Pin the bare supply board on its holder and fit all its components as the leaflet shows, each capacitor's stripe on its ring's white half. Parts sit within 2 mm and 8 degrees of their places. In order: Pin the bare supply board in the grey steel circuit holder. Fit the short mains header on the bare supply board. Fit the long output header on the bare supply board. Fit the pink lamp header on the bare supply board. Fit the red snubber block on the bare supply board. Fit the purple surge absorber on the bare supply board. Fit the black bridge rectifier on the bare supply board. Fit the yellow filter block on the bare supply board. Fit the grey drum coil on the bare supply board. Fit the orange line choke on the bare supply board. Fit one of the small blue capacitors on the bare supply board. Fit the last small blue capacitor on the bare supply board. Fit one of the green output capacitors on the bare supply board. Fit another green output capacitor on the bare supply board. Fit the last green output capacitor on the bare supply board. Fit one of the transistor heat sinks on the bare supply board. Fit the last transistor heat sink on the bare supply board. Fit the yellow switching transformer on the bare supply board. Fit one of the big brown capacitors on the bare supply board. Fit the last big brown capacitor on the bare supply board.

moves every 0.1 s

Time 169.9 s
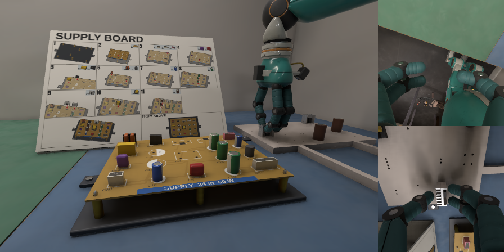C515 R548523347500600500521500402021t500481646i512519647m488519647e604451299 L412484251500600500589500546043t500531630i512471630m488471631e377427185 E489515

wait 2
Rt500506500i500495500m500493500
hold
Rt500506500i500495500
Rt500501499i500494499m500493499
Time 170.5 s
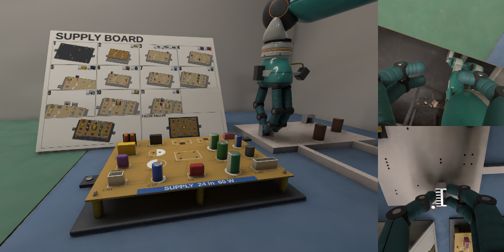C515 R548523346500600500521500402013t500485646i512516647m488514648e604451299 L412484251500600500589500546043t500531630i512471630m488471631e377427185 E489515

Rt500505498i500496499m500495498
Rt500510496i500494498m500493497
Rt500515494i500492496m500492496
R500500500t500514494
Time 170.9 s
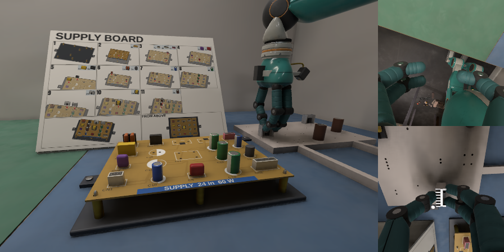C515 R548523346500600500521500402011t500486646i512515647m488512647e604451299 L412484251500600500589500546043t500531630i512471630m488471631e377427185 E489515

R500496500i500490496m500491496
R500488500i500489496
R493481497t500512495
R480478491
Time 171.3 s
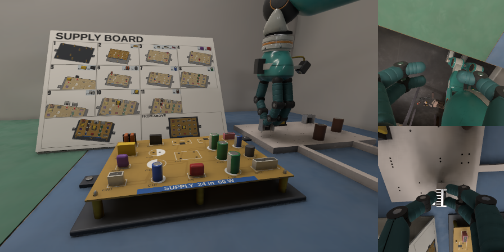C515 R547519346500600500521500402010t500487645i512515647m488512647e604449298 L412484251500600500589500546043t500531630i512471630m488471631e377427185 E489515

R466483485
R456491481
R452497479499500500500
R451498479e470495514
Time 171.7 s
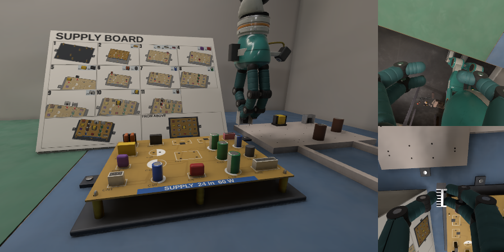C515 R532514339501600500521500402010t500487645i512515647m488512647e595448303 L412484251500600500589500546043t500531630i512471630m488471631e377427185 E489515

R451497478
R451497478
R453499479
R456500481500500501500
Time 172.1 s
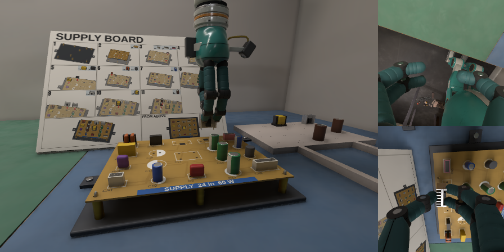C515 R508513328501600500521500402010t500487645i512515647m488512647e579447309 L412484251500600500589500546043t500531630i512471630m488471631e377427185 E489515

R466503485
R480509491
R491510496
R497506499
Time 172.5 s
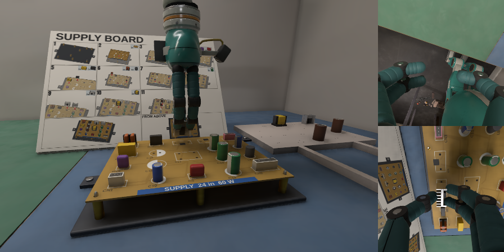C515 R497516324500600500520500402010t500487645i512515647m488512647e571448311 L412484251500600500589500546043t500531630i512471630m488471631e377427185 E489515

hold
hold
R501501500500498500500
R501502500500495500500
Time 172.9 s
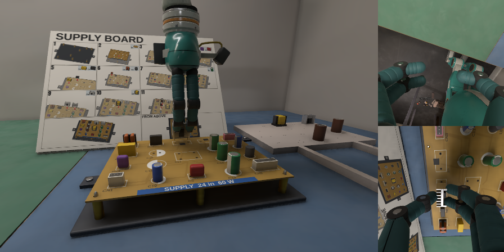C515 R497517324500600500522500402010t500487645i512515647m488512647e571449311 L412484251500600500589500546043t500531630i512471630m488471631e377427185 E489515

R501503500
R500504500
R500506500
R500506500
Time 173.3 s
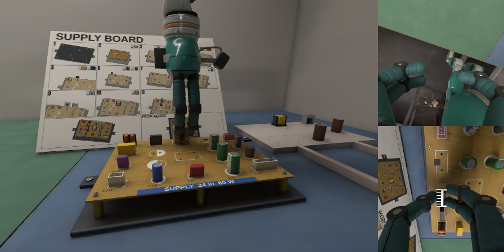C515 R497519324500600500525500403010t500487645i512515647m488512647e571450312 L412484251500600500589500546043t500531630i512471630m488471631e377427185 E489515

R500504500
hold
hold
Rt500506498i500494498m500496499
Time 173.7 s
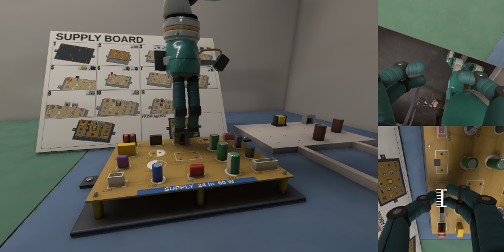C515 R497519324500600500525500403010t500486645i512515647m488512647e571450312 L412484251500600500589500546043t500531630i512471630m488471631e377427185 E489515

Rt500501500i500499500m500499500
Rt500498500i500502500m500502500
Rt500497500i500503500m500503500
Rt500497500i500504500m500504500
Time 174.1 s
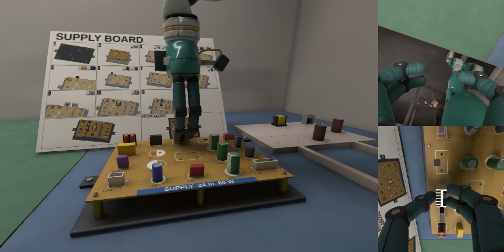C515 R497519324500600500525500403014t500484646i512517647m488514647e571450312 L412484251500600500589500546043t500531630i512471630m488471631e377427185 E489515

Rt500497500
Ri500501500m500504500
Rt500498500
hold
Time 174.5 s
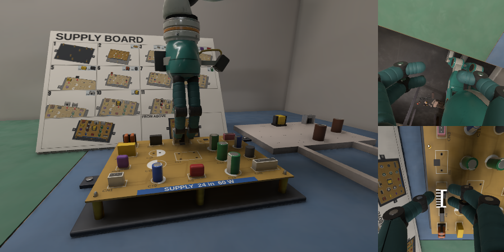C515 R497520324500600500525500403021t500481646i512519647m488519647e571450312 L412484251500600500589500546043t500531630i512471630m488471631e377427185 E489515

hold
R501495501
R502487502
R511483506e511488496
R527486514
